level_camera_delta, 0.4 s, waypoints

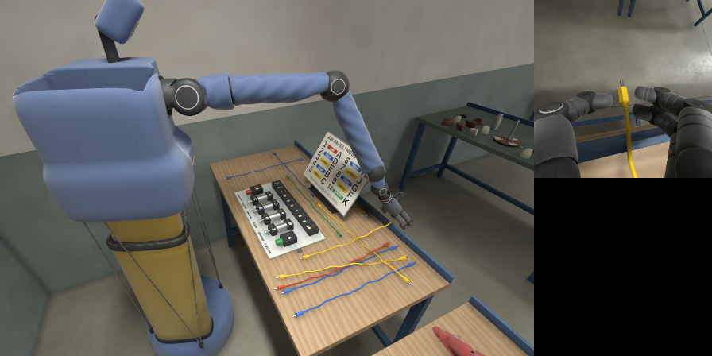R 659 969 990, 58 81 -2, 23 -19 -95, 31, tips 0 -27 159, 15 26 161, -15 26 160. Base. Camera 1847, -1 57 82, 100 2 0

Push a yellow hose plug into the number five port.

R500500500500500500490t500505500i500494500m500495500 B500500500
